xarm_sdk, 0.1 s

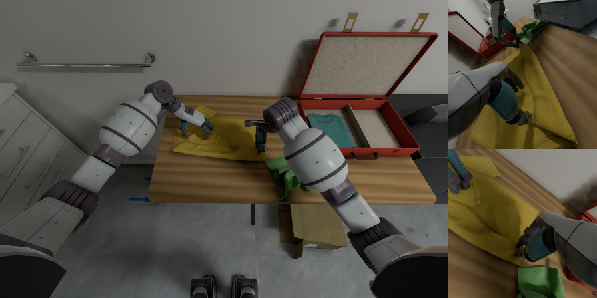R 576 -156 57, -28 1 -96, 96 -5 -28, 0, tips 21 48 154, 31 65 155, 6 61 154. L 646 127 42, 0 0 -100, 1 100 0, 69, tips 21 -13 154, 30 -103 155, 6 -103 155. Base. Head 0 56. Camera 111 0 728, 56 0 -83, 0 -100 0
right.set_servo_cartesian([575.9, -155.9, 56.9, -163.8, 0.3, 87.2])
right.set_gripper_position(0)
right.move_thumb(21.3, 47.7, 153.7)
right.move_index(30.6, 65.2, 155.4)
right.move_middle(6.4, 60.9, 154.0)
left.set_servo_cartesian([646.2, 126.8, 41.8, 179.7, -0.2, 179.5])
left.set_gripper_position(495)
left.move_thumb(21.4, -13.3, 153.6)
left.move_index(29.9, -102.9, 154.7)
left.move_middle(5.8, -103.0, 154.7)
base.move(0.0, 0.0, 0.0)
head.move(0.1, 56.1)

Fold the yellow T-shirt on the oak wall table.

right.set_servo_cartesian([584.8, -157.0, 49.0, -159.1, 0.4, 87.2])
right.move_thumb(25.7, 84.7, 136.8)
right.move_index(28.3, 39.7, 143.4)
right.move_middle(6.8, 50.5, 148.0)
left.set_servo_cartesian([645.3, 125.3, 36.1, 179.8, -0.2, 179.5])
left.set_gripper_position(494)
left.move_thumb(21.5, -13.6, 153.6)
left.move_index(29.8, -102.3, 154.7)
left.move_middle(5.8, -102.7, 154.6)
base.move(0.0, -0.2, 0.0)
